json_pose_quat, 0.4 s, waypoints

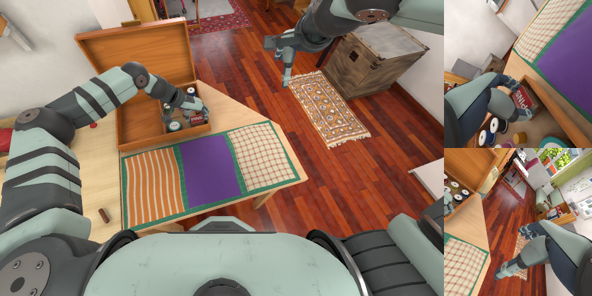R 489 -145 1067, 0 0 -100, 100 0 0, 81, tips 13 -10 103, 18 89 104, 3 90 105, -11 90 102. L 541 97 801, -1 0 -100, -30 96 0, 45, tips 12 -10 104, 20 -68 105, 6 -68 105, -9 -35 47. Base. Head 0 62. Camera 119 0 1363, 47 0 -89, 0 -100 0
{"right": {"position": [0.489, -0.145, 1.067], "rotation": [0.001, -0.707, -0.707, 0.000], "gripper": 0.081, "thumb": [0.013, -0.010, 0.103], "index": [0.018, 0.089, 0.104], "middle": [0.003, 0.090, 0.105], "ring": [-0.011, 0.090, 0.102]}, "left": {"position": [0.541, 0.097, 0.801], "rotation": [0.003, 0.150, -0.989, 0.001], "gripper": 0.045, "thumb": [0.012, -0.010, 0.104], "index": [0.020, -0.068, 0.105], "middle": [0.006, -0.068, 0.105], "ring": [-0.009, -0.035, 0.047]}, "base": [0.000, 0.000, 0.000], "head": [-0.001, 1.084]}

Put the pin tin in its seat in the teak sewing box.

{"right": {"rotation": [0.000, -0.707, -0.707, 0.000]}, "left": {"position": [0.541, 0.097, 0.793], "gripper": 0.030, "thumb": [0.014, -0.028, 0.102], "index": [0.019, -0.057, 0.104], "middle": [0.006, -0.060, 0.103]}}
